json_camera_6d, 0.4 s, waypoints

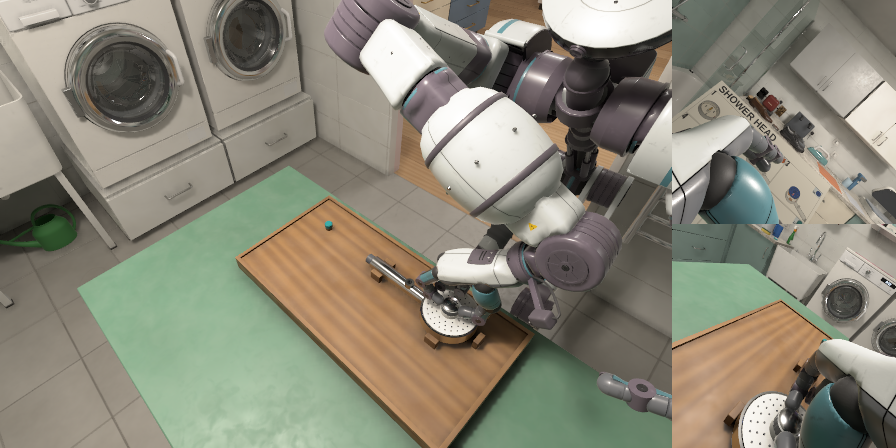R 204 149 714, -1 69 73, -81 -43 40, 13, tips 23 35 132, 26 82 135, 9 56 79. L 271 215 367, -94 -3 35, 29 -64 71, 119, tips 21 13 152, 30 -130 154, 6 -130 154. Camera 701, -5 -70 -71
{"right": {"position": [0.204, 0.149, 0.714], "rotation": [-0.589, 0.581, -0.561, -0.808, -0.434, 0.399], "gripper": 0.013, "thumb": [0.023, 0.035, 0.132], "index": [0.026, 0.082, 0.135], "middle": [0.009, 0.056, 0.079]}, "left": {"position": [0.271, 0.215, 0.367], "rotation": [-0.209, -0.765, -0.609, 0.286, -0.643, 0.710], "gripper": 0.119, "thumb": [0.021, 0.013, 0.152], "index": [0.030, -0.130, 0.154], "middle": [0.006, -0.130, 0.154]}}

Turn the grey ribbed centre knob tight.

{"right": {"position": [0.204, 0.149, 0.715], "rotation": [-0.574, 0.599, -0.558, -0.819, -0.426, 0.384], "gripper": 0.015, "thumb": [0.023, 0.034, 0.132], "index": [0.026, 0.083, 0.134], "middle": [0.009, 0.055, 0.079]}, "left": {"position": [0.271, 0.215, 0.367], "rotation": [-0.209, -0.766, -0.609, 0.286, -0.643, 0.711], "gripper": 0.119, "thumb": [0.021, 0.013, 0.152], "index": [0.030, -0.130, 0.154], "middle": [0.006, -0.130, 0.154]}}
